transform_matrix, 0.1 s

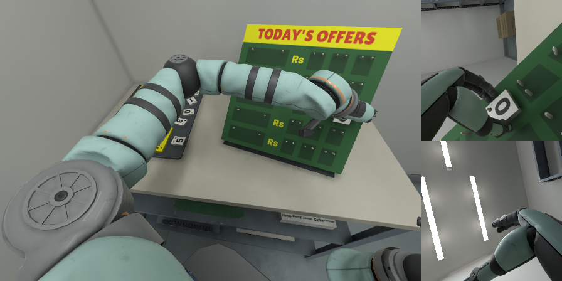R 289 -113 315, 15 44 89, 5 -90 44, 81, tips 13 -10 103, 18 89 104, 3 90 105. L 613 5 159, 74 17 -65, -24 97 -2, 41, tips 12 -11 105, 18 -64 106, 3 -65 106. Base. Head 39 42. Camera 141 53 482, 46 47 -75, 62 -78 -10
right matrix: -0.988 0.050 0.147 0.289 0.020 -0.897 0.441 -0.113 0.154 0.439 0.885 0.315; gripper: 0.081; thumb: 0.013 -0.010 0.103; index: 0.018 0.089 0.104; middle: 0.003 0.090 0.105
left matrix: -0.627 -0.238 0.741 0.613 -0.173 0.971 0.165 0.005 -0.759 -0.025 -0.650 0.159; gripper: 0.041; thumb: 0.012 -0.011 0.105; index: 0.018 -0.064 0.106; middle: 0.003 -0.065 0.106
base: 0.000 0.000 0.000
head: 0.680 0.733

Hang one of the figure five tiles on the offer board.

right matrix: -0.988 0.050 0.147 0.289 0.020 -0.897 0.442 -0.113 0.154 0.439 0.885 0.315
left matrix: -0.628 -0.238 0.741 0.602 -0.174 0.971 0.165 0.003 -0.759 -0.025 -0.651 0.169; gripper: 0.044; thumb: 0.012 -0.011 0.104; index: 0.018 -0.067 0.106; middle: 0.003 -0.067 0.106
